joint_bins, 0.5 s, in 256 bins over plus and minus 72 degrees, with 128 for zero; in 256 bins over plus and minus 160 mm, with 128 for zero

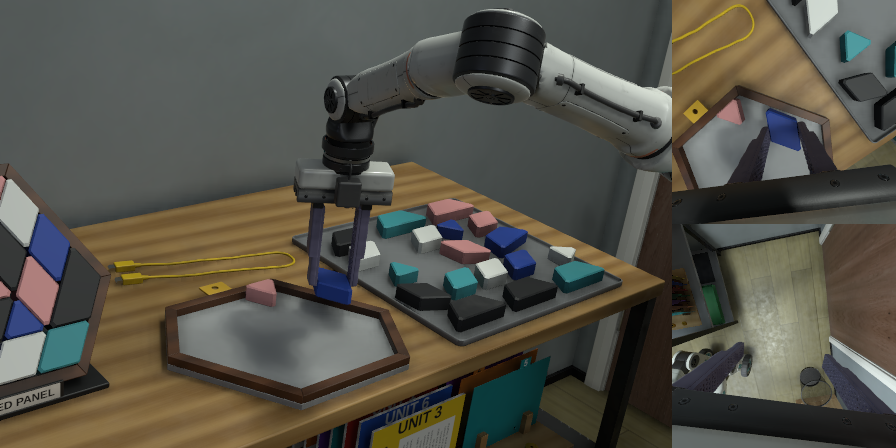R joints -40 125 36 75 118 -88 6, 483 -473 226, 0 0 -100, 0 -100 0, 128. L joints 7 112 -33 99 -70 63 -17, 322 566 71, 0 -1 -100, -22 -97 1, 46. Torso joints 327. Base. Camera -821 1101 692, 83 -39 -39, -37 -92 11

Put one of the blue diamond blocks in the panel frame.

128 128 128 128 128 128 128 255 129 129 126 129 128 126 129 71 128 128 128 128
